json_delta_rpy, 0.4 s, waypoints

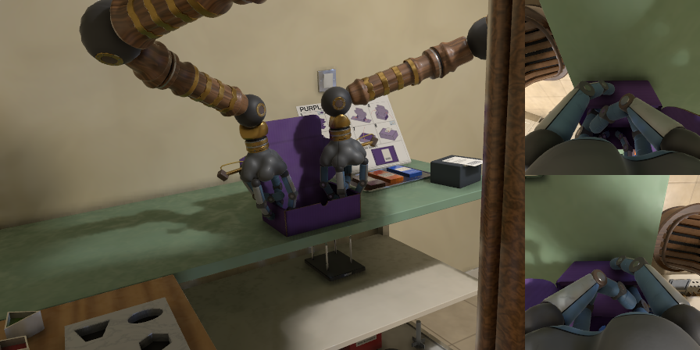R 651 -129 891, 0 -9 -100, -69 72 -7, 0, tips 0 36 121, 8 -1 178, 0 27 179, -28 -1 180. L 657 111 899, 0 -13 -99, 72 69 -9, 0, tips 0 -34 122, 8 0 177, -3 -39 183, -38 -3 182. Base. Camera -369 563 1299, 89 -38 -25, -41 -91 -9

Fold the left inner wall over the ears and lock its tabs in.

{"right": {"position": {"x": 0.7, "y": -7.3, "z": -2.0}, "rotation": {"roll": -0.9, "pitch": 0.1, "yaw": -0.3}, "thumb": {"thumb_x": 0.0, "thumb_y": -6.2, "thumb_z": 1.8}, "index": {"index_x": -1.4, "index_y": 3.1, "index_z": -1.4}, "middle": {"middle_x": 0.2, "middle_y": 1.0, "middle_z": -0.1}, "ring": {"ring_x": 2.4, "ring_y": 2.8, "ring_z": -2.6}}, "left": {"position": {"x": 0.8, "y": 6.0, "z": -0.2}, "rotation": {"roll": 0.6, "pitch": 0.0, "yaw": 0.2}, "thumb": {"thumb_x": 0.0, "thumb_y": 0.6, "thumb_z": -1.0}, "index": {"index_x": -4.4, "index_y": -2.3, "index_z": -0.2}, "middle": {"middle_x": 4.1, "middle_y": 18.1, "middle_z": -6.0}, "ring": {"ring_x": 16.1, "ring_y": 4.1, "ring_z": -6.0}}, "base": {"forward": -0.1, "left": 0.2, "turn_left": 0.0}}
